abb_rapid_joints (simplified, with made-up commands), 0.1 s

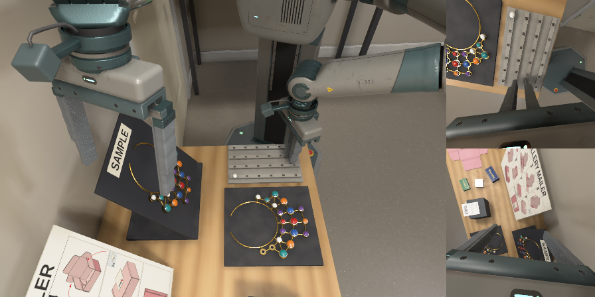R joints 103 0 -67 41 71 -103 38, 808 -30 352, 25 0 -97, 0 -100 0, 128. L joints 104 35 -121 131 83 -66 47, 450 160 35, 1 0 -100, -73 -68 -1, 17. Torso joints 707. Base. Camera 961 211 697, -55 -28 -79, -40 91 -5
T_ROB_R: MoveAbsJ [102.5,0.3,-67.0,41.2,71.0,-103.3,38.1], v10, fine, tool0;
T_ROB_R: g_MoveTo 128.0;
T_ROB_L: MoveAbsJ [104.3,35.1,-121.2,130.5,83.4,-65.5,46.6], v10, fine, tool0;
T_ROB_L: g_MoveTo 17.3;
Set_torso [707.1];
Set_base [0.0,0.0,0.0];

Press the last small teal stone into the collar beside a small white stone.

T_ROB_R: MoveAbsJ [102.5,0.3,-67.0,41.2,71.0,-103.3,38.2], v10, fine, tool0;
T_ROB_L: MoveAbsJ [104.0,34.9,-121.5,132.5,82.4,-65.4,48.4], v100, fine, tool0;
Set_base [-0.1,-0.2,0.0];
